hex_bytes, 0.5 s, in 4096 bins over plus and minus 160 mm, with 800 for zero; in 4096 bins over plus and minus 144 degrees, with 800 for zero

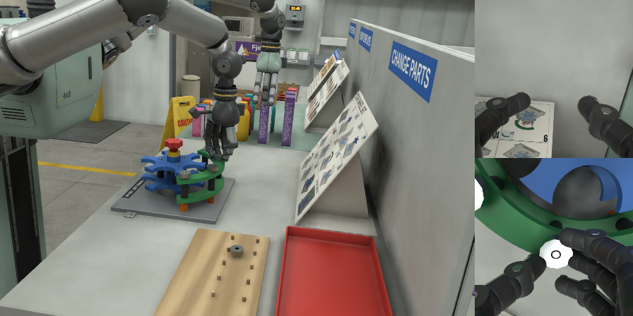R -17 380 1090, 0 100 0, -53 0 85, 17, tips 0 -16 143, 23 14 145, 0 19 147, -23 7 142. L 107 281 1348, 0 100 -1, 16 1 99, 41, tips 0 30 145, 23 -102 129, 0 -28 146, -23 -100 131. Base. Camera 495, 2 34 94, 100 -6 0

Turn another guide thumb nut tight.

8037EB8028008028D8FC88007FB80E8008008008007F17FE8008008008007FC7FF800800800AC2800800800800800800800800800800800800800800800
